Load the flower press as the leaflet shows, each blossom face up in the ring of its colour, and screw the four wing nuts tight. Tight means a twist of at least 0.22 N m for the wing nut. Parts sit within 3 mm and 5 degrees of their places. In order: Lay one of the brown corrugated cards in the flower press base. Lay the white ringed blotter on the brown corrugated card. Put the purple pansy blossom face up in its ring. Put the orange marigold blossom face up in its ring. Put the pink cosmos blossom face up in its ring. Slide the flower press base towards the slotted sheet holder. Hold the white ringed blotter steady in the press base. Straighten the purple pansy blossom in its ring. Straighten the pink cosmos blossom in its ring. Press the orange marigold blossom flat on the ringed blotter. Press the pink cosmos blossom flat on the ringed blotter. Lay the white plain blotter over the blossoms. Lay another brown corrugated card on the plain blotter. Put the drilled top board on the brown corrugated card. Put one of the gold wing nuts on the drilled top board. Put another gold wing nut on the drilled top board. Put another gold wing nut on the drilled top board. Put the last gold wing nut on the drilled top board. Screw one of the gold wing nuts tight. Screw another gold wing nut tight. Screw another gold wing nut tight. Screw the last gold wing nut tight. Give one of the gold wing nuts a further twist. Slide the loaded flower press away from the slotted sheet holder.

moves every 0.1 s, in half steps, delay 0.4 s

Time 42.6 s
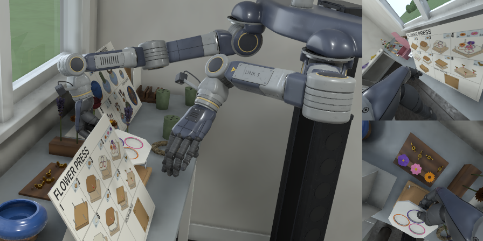C521 R458650579582552476450586514000t515539624i523553625m506552625r490543556l478542551e488599641 L513630513499600501558500581096t515512623i521394624m504394625r487393622l472396602e580570475

R500506500498498502500
R498512500497494506500
R496520499495492507500
R498526500492490509500
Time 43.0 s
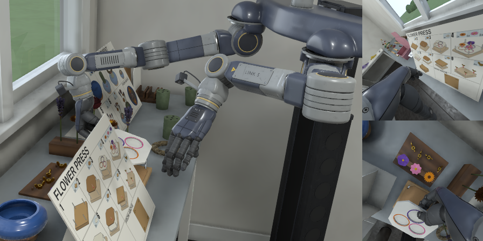C521 R458649580582552476450586514000t515539624i523553625m506552625r490543556l478542551e488599642 L513630513499600501558500581096t515512623i521394624m504394625r487393622l472396602e580570475

R500534500495492507500e504508501
R500536502497496506500
R500540502499500504500
R502542500
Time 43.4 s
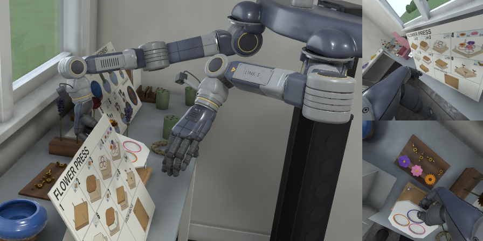C521 R457653579581554478446584509000t515539624i523553625m506552625r490543556l478542551e488600641 L513630513499600501558500581096t515512623i521394624m504394625r487393622l472396602e580570475

R502542502500500502500
R500538502
R500532502500500500500
R500522502500500498500t498509497i500493498m500496498
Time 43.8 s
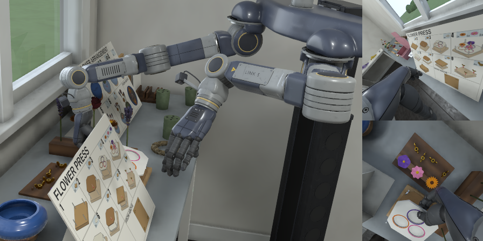C521 R456662579580557480443582506000t515539624i523554625m506552625r490543556l478542551e489603642 L513630513499600501558500581096t515512623i521394624m504394625r487393622l472396602e580570475

R500512502
hold
hold
hold
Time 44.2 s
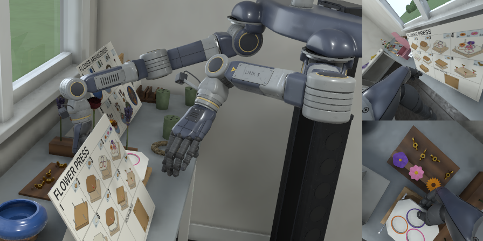C521 R456670579580556480444582506000t516539624i523556626m506551624r490543556l478542551e490606639 L513630513499600501558500581096t515512623i521394624m504394625r487393622l472396602e580570475

R504496503t499507498i499497499m499495498
R502494502t500502499i500499499m500498499
R502494502t500499500i500501500m500501500
R500492502t500498500i500502500m500502500
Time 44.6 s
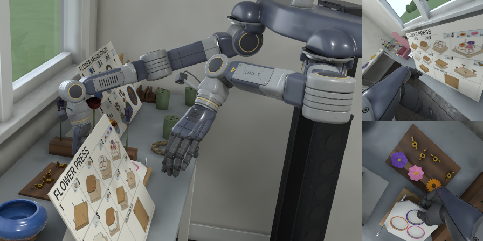C521 R455671579580556480444583506000t515539624i524553625m507552625r490543556l478542551e491606637 L513630513499600501558500581096t515512623i521394624m504394625r487393622l472396602e580570475

R493490505499500504500t500497500i500503500m500504500
R487490506501500508500t500496500i500504500m500504500
R480490507504500513500t500491500i500509500m500511500r500500503l500499504
R476488508505500517500i500508500m500509500r500499504l500499503
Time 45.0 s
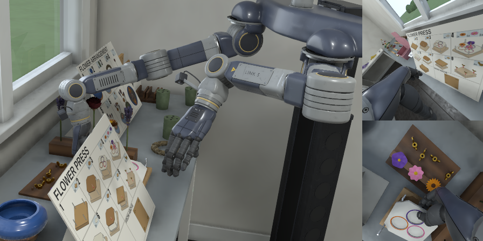C521 R455670579580556480444583506001t515538625i524554625m507553625r490543556l478542551e490606637 L513630513499600501558500581096t515512623i521394624m504394625r487393622l472396602e580570475

R476482510506500521500t500495500r500498507l501498506
R478478510506500523500r500499504l500500503
R482480507505500519500r500501503l500501503
R489484504502500513500r500500502l500500502
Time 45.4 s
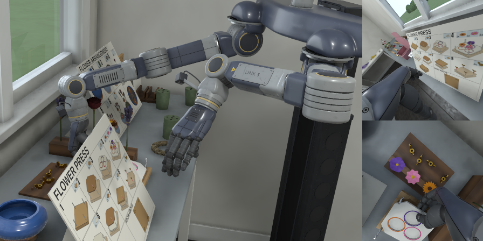C521 R451668580576562481438578507015t515531625i524561625m507562625r490542558l478541553e490604638 L513630513499600501558500581096t515512623i521394624m504394625r487393622l472396602e580570475

R497492504501500506500
hold
R502500500r500500501l501500501
R502498500r500500501l501500501
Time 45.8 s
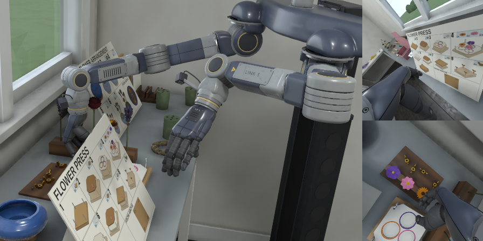C521 R446665582566573483427568510022t515528625i524565625m507565625r490542563l478541557e489602643 L513630513499600501558500581096t515512623i521394624m504394625r487393622l472396602e580570475

Re497490495
R504488501r500499501l500499501e499482496 L502488500e498490500
R502472502e499472496 L502472502e498474500
R502458502e499462496 L504458503e498462500
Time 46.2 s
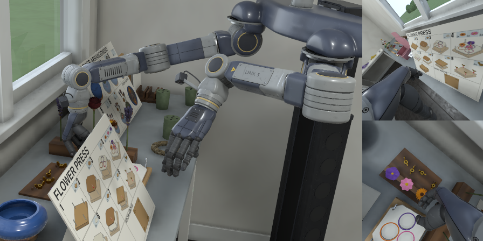C521 R446665582565574484426567510022t515528625i524565625m507565625r490541565l478540559e489602644 L513630513499600501558500581096t515512623i521394624m504394625r487393622l472396602e580570475

R504450503e499458496 L504452503e500458500
R504450501e499454496 L502450500e500456500
R502460500e499458494 L502460500e498460500
R502476502e501468492 L502476500e496470499
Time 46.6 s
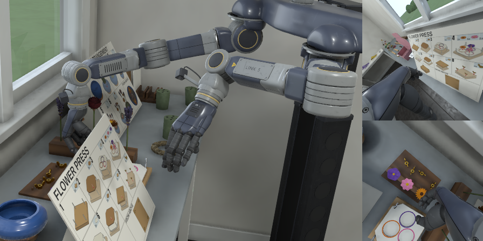C521 R445661582565574484426567510022t515528625i524565625m507565625r490540566l478539560e488598644 L513626513499600501558500581096t515512623i521394624m504394625r487393622l472396602e580567475

R502490502e501486492
hold
hold
hold
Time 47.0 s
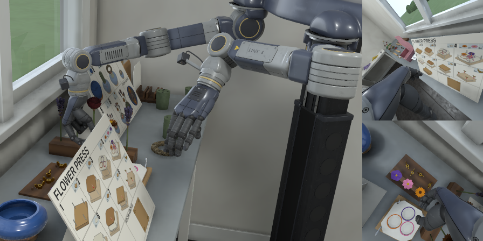C521 R446651582565574484426567510022t515528625i524565625m507565625r490540566l478539560e488589644 L513616513499600501558500581096t515512623i521394624m504394625r487393622l472396602e580558475

hold
Ri500502501m499500500
Rt500492502i499511503m499494496
Rt499478502i497525502m498482479
Rt500467500i494532499m499479462
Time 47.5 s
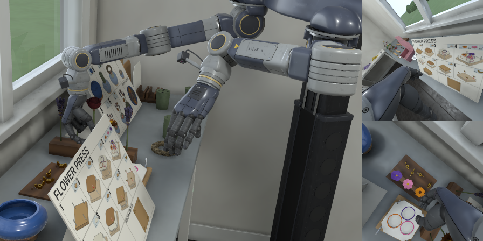C521 R446651582565574484426567510022t515528625i524565625m507565625r490540566l478539560e488587644 L513616513499600501559500581096t515512623i521394624m504394625r487393622l472396602e580556475

Rt500469497i495528496m502487458
Rt501480496i494516496m501496472
hold
Rm500500496
hold
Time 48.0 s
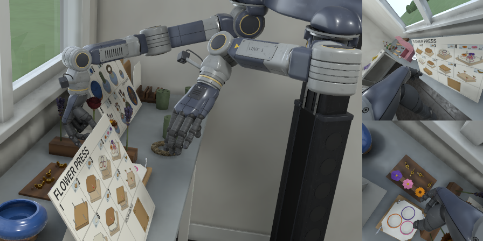C521 R446651582565574484426567510046t514508627i521590628m505547603r490540566l478539560e488587644 L513616513499600501558500581096t515512623i521394624m504394625r487393622l472396602e580556475

R502498498500498502500t500512502i500493502
R499492494497496506500t500516502i500489502
R495488485494490509500t500515501i500488501
R488486475491484515500t500509500i500488500
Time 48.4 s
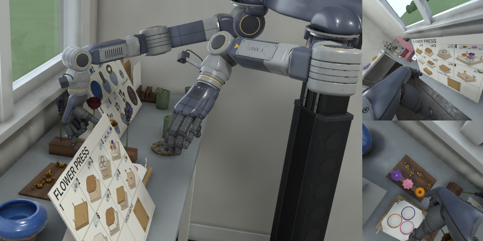C521 R446651582565574484426567510071t515488623i515606624m506543575r490540566l478539560e488587644 L513616513499600501558500581096t515512623i521394624m504394625r487393622l472396602e580556475

R484490467488480520500t500508499i500490499
R481498462485478524500t500504500i500496500
R481506462485476524500t500500499
R480512464487476524500t500505500i500495500m500500499r500500499l501500499
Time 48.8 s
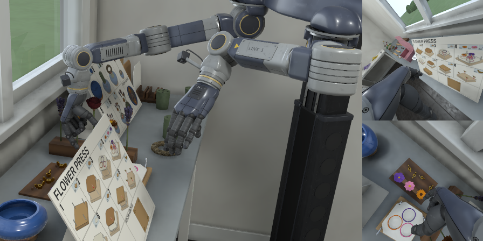C521 R444649579562577485422563504049t515504625i515593626m506543574r490540566l478539560e488587644 L513616513499600501558500581096t515512623i521394624m504394625r487393622l472396602e580556475

R480516464487476524500t500501500i500497500m500500499r501500500l501500500
R482520464485476526500t500503500i500497500
R484522467485476526500t500499500m500500501
R485524469485476524500r499500500 L502498502
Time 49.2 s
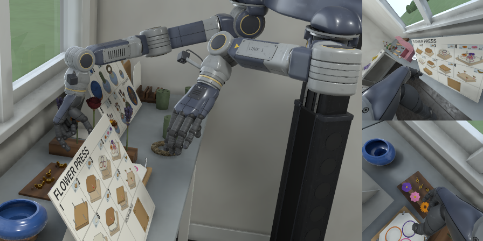C521 R439650571551585487414549484042t515508624i515587625m506543574r490540566l478539560e489588642 L513616513499600501558500581096t515512623i521394624m504394625r487393622l472396602e580556475

R485526469485478524500r499500500
R486528467485478524500
R488528467485476524500
R489528472486478522500
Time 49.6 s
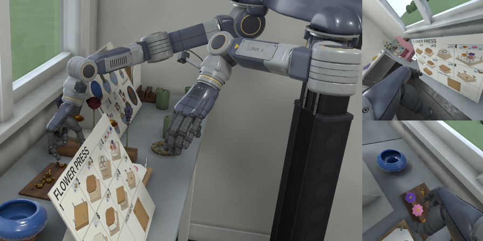C521 R434655563537592486412530463037t515511624i515583625m506543574r491540566l479539560e490592640 L513616513499600501558500581096t515512623i521394624m504394625r487393622l472396602e580556475

R494526479488482520500
R496516487493488515500
R499508494496494509500
R500502498
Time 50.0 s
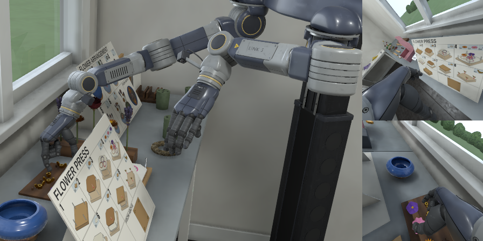C521 R430661555524595481417510446038t515510624i515583625m506543575r490540566l479539560e493597637 L513616513499600501558500581096t515512623i521394624m504394625r487393622l472396602e580556475

hold
hold
R504504499
R507512495500498500500
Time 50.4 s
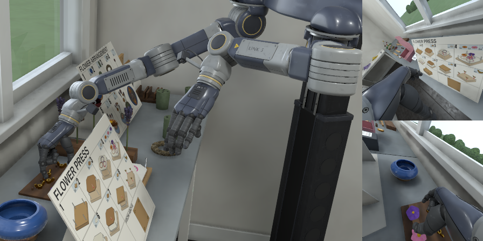C521 R429665552516596479421500439038t515510624i515583625m506543575r490540566l479539560e495601635 L513616513499600501558500581096t515512623i521394624m504394625r487393622l472396602e580556475

R509522494
R510528492
R508530491498500500500
R507526493
R507518495500500500500
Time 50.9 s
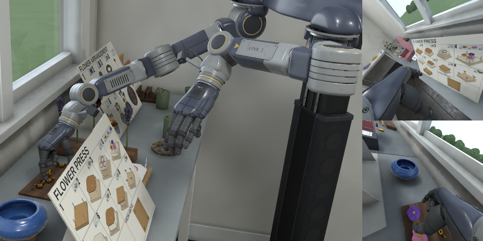C521 R429667552517596479421500439038t515510624i515583625m506543575r490540566l479539560e495601633 L513616513499600501558500581096t515512623i521394624m504394625r487393622l472396602e580556475

R506512499
hold
hold
hold
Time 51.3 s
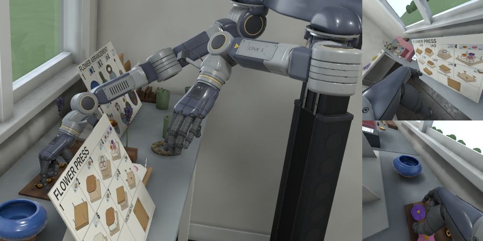C521 R430673549517596478421500438038t515510624i515583625m506543575r490540566l479539560e497603628 L513616513499600501558500581096t515512623i521394624m504394625r487393622l472396602e580556475

hold
hold
hold
R504496503
hold
